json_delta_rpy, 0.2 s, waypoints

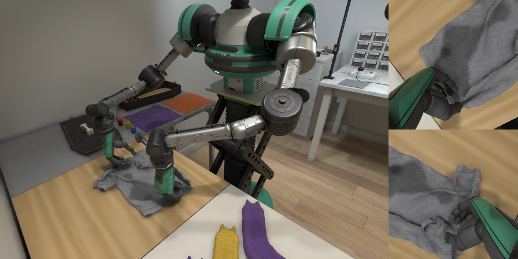R 473 -168 805, -67 25 -70, 73 1 -69, 26, tips 15 26 124, 21 67 125, 4 67 125, -12 68 121, -27 69 109. L 431 69 797, -73 -5 -68, -68 2 73, 21, tips 15 -29 124, 21 -65 126, 4 -65 125, -12 -66 121, -28 -67 110. Base. Camera 770 536 1330, -59 -64 -50, -72 70 -5

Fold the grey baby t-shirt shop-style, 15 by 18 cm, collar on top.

{"right": {"position": {"x": 24.7, "y": 3.9, "z": 20.0}, "rotation": {"roll": -2.4, "pitch": -9.6, "yaw": 3.8}, "grip": 0.29, "thumb": {"thumb_x": 0.1, "thumb_y": -0.3, "thumb_z": 0.0}, "index": {"index_x": 0.0, "index_y": 2.1, "index_z": 0.0}, "middle": {"middle_x": 0.0, "middle_y": 0.2, "middle_z": 0.0}, "ring": {"ring_x": 0.0, "ring_y": 0.2, "ring_z": 0.0}, "little": {"little_x": 0.0, "little_y": 2.4, "little_z": 0.0}}, "left": {"position": {"x": 28.3, "y": 0.4, "z": 15.0}, "rotation": {"roll": -0.3, "pitch": -10.1, "yaw": -0.8}, "grip": 0.23, "thumb": {"thumb_x": 0.1, "thumb_y": 0.5, "thumb_z": 0.0}, "index": {"index_x": 0.0, "index_y": -0.6, "index_z": 0.0}, "middle": {"middle_x": 0.0, "middle_y": -0.6, "middle_z": 0.0}, "ring": {"ring_x": 0.0, "ring_y": -0.4, "ring_z": 0.0}, "little": {"little_x": 0.0, "little_y": -0.4, "little_z": 0.0}}, "base": {"forward": 0.3, "left": -0.1, "turn_left": 0.0}}
